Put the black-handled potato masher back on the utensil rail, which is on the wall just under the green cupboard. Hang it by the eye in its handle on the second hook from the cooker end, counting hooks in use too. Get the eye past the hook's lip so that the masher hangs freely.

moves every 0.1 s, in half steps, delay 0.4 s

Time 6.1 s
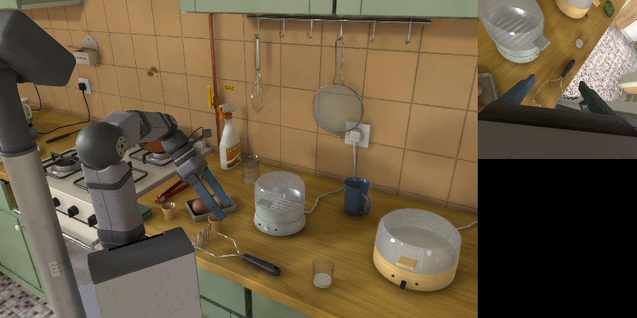C526 R482653476558577473477484404114e431572424

R495518489507518492500
R496510496504510496500
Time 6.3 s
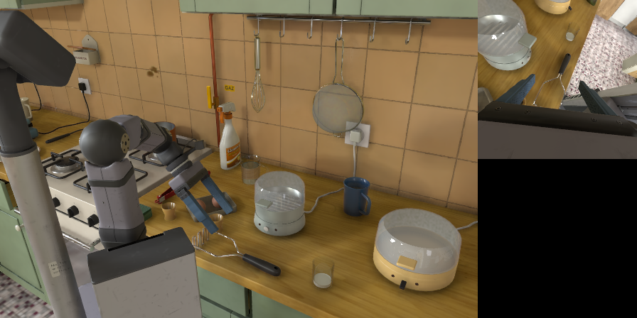C526 R481656474559575469464491407114e431571427

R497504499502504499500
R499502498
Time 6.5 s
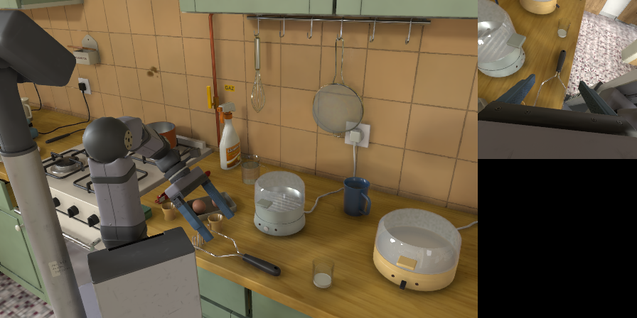C526 R480659472560573467454497411114e432571429

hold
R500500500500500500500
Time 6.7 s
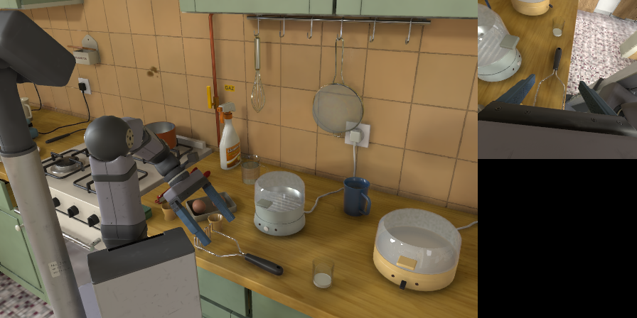C526 R480661472560572466450500413114e432571430

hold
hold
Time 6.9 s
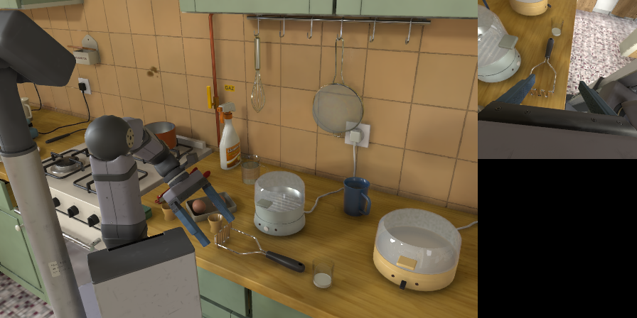C526 R480661471560572465450500413114e432571431

R512504505
R525508510
R541512515500502500500
R549514518
